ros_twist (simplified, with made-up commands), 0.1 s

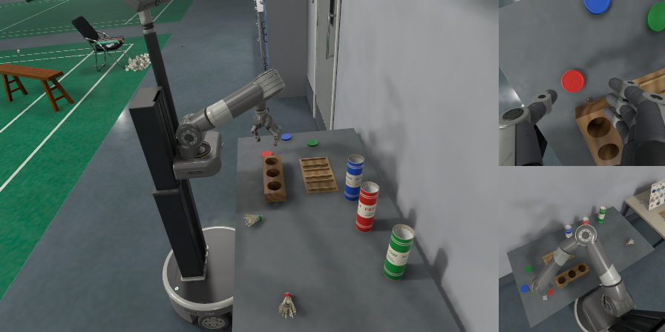R 391 356 123, 13 7 -99, 91 -40 9, 90, tips 0 -58 176, 30 56 178, 0 56 178, -30 56 178. Base. Camera 351 -1265 1133, -4 81 -59, 100 -2 -9

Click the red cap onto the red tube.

twist: {linear: {x: -0.023, y: 0.033, z: -0.155}, angular: {x: -0.21, y: 0.27, z: 0.25}}
gripper: {position: 0.091}
thumb: {thumb_x: 0.000, thumb_y: 0.000, thumb_z: 0.000}
index: {index_x: 0.000, index_y: 0.000, index_z: 0.000}
middle: {middle_x: 0.000, middle_y: 0.000, middle_z: 0.000}
ring: {ring_x: 0.000, ring_y: 0.000, ring_z: 0.000}
cmd_vel: {linear: {x: 0.000, y: 0.000}, angular: {z: 0.00}}
